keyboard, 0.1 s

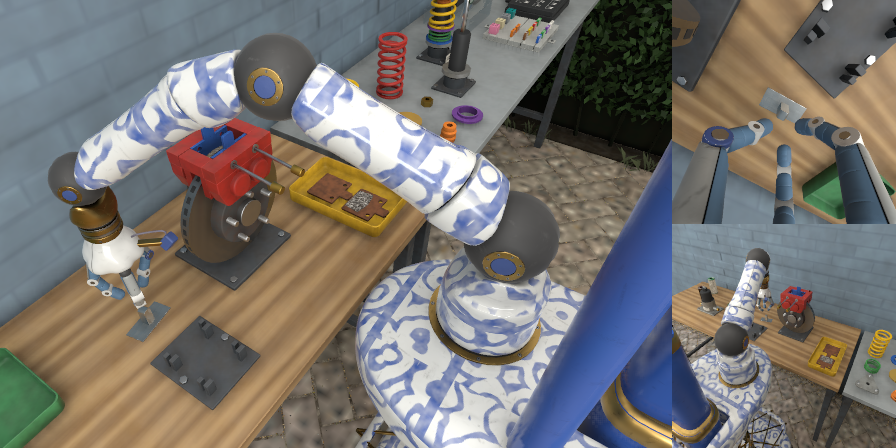R -362 685 535, 0 100 0, -40 0 -92, 30, tips 0 -23 146, 20 11 146, -20 12 146. Base. Camera 780, -1 70 71, 100 2 0

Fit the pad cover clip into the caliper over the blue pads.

> f3
